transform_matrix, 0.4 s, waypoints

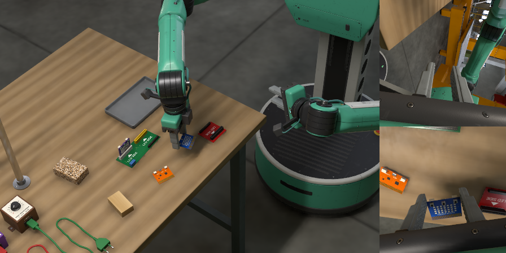R 780 -196 67, 0 4 -100, -98 -20 -1, 51. L 625 33 207, -47 -82 -34, -16 -30 94, 26. Camera 1812 534 1427, -58 -39 -72, -50 86 -6
right matrix: 0.203 -0.979 0.002 0.780 -0.978 -0.202 0.041 -0.196 -0.039 -0.011 -0.999 0.067; gripper: 0.051
left matrix: 0.869 -0.162 -0.467 0.625 -0.495 -0.298 -0.816 0.033 -0.007 0.941 -0.339 0.207; gripper: 0.026

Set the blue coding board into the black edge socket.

right matrix: 0.466 -0.885 0.015 0.722 -0.876 -0.459 0.148 -0.173 -0.124 -0.082 -0.989 0.116; gripper: 0.033
left matrix: 0.869 -0.162 -0.467 0.625 -0.494 -0.299 -0.816 0.033 -0.007 0.940 -0.340 0.207
